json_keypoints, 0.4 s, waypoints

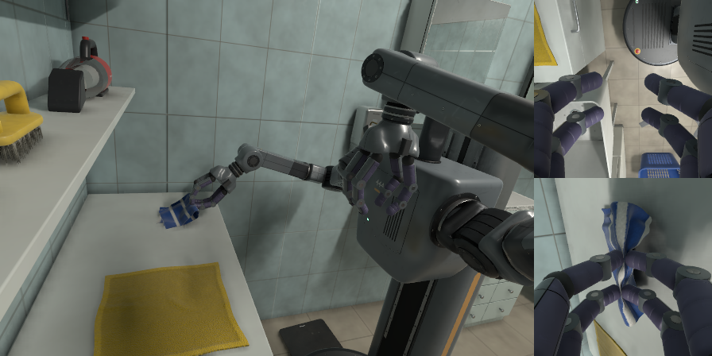R 571 -482 930, 76 0 -65, -65 0 -76, 0, tips 23 -7 176, 22 12 175, -22 6 176, -22 -11 176. L 260 90 1188, 4 0 -100, -100 8 -4, 46, tips 22 32 176, 22 -32 176, -22 -32 176, -22 33 176. Camera 690 588 1445, -32 -88 -35, -95 30 11
{"right": {"points": [480.2, -482.7, 1008.2, 578.0, -482.3, 937.9, 565.0, -482.3, 922.7], "thumb": [23.2, -6.7, 176.2], "index": [22.1, 11.8, 175.3], "middle": [-22.1, 6.3, 176.3], "ring": [-22.1, -11.3, 176.3]}, "left": {"points": [254.9, 90.1, 1307.7, 227.1, 92.6, 1186.4, 292.5, 87.3, 1189.1], "thumb": [22.1, 32.4, 175.7], "index": [22.1, -32.4, 176.2], "middle": [-22.1, -32.5, 176.1], "ring": [-22.1, 32.6, 175.7]}}

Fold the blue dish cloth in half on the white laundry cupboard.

{"right": {"points": [424.1, -482.5, 976.2, 525.5, -482.1, 911.3, 513.4, -482.0, 895.4], "thumb": [22.3, 19.2, 161.3], "index": [22.1, -23.2, 155.8], "middle": [-22.1, -30.0, 152.9], "ring": [-22.1, 25.5, 154.7]}, "left": {"points": [254.5, 90.1, 1307.5, 226.7, 92.7, 1186.2, 292.5, 87.5, 1189.0], "thumb": [22.1, 32.9, 176.4], "index": [22.1, -32.3, 176.3], "middle": [-22.1, -32.8, 176.3], "ring": [-22.1, 32.8, 175.6]}}
